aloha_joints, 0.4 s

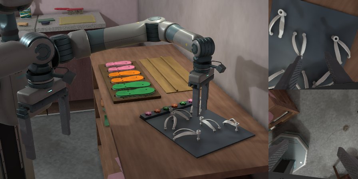R joints 120 56 -96 120 -66 98 -115, 474 -291 250, 0 0 -100, 0 -100 0, 128. L joints 100 49 -99 87 -83 89 -149, 661 361 102, -1 -1 -100, -11 -99 1, 59. Torso joints 623. Base. Camera 1112 -924 753, -47 80 -38, 87 49 -3
[1.739, 0.854, -1.720, 1.518, -1.452, 1.556, -2.599, 0.46, 2.098, 0.984, -1.673, 2.095, -1.150, 1.715, -2.014, 1.00, 0.623, 0.000, 0.000, 0.000]

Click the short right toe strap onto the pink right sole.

[1.693, 0.826, -1.717, 1.342, -1.481, 1.532, -2.867, 0.46, 2.099, 0.984, -1.673, 2.096, -1.149, 1.715, -2.014, 1.00, 0.623, 0.000, 0.000, 0.000]
